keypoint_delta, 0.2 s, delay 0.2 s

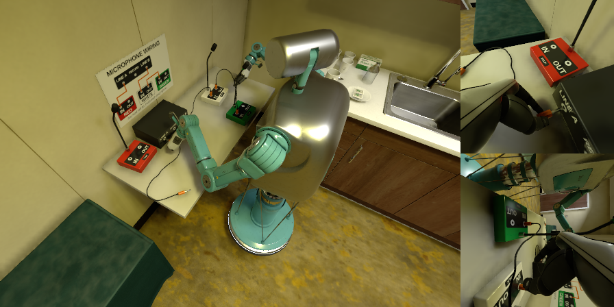R 80 828 1179, -64 77 -2, -7 -8 -99, 23, tips 15 20 124, 15 73 126, 6 44 74. L -246 908 750, -27 75 61, 38 -50 78, 3, tips 17 -34 124, 16 -59 126, 6 -45 63. Base. Camera 960, 5 80 60, 100 -6 0

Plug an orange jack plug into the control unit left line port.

R500500500500499495500500504t500499501i500500500m500499500 L491500504498501497502497504t501489497i501511496m500500500 B500500500
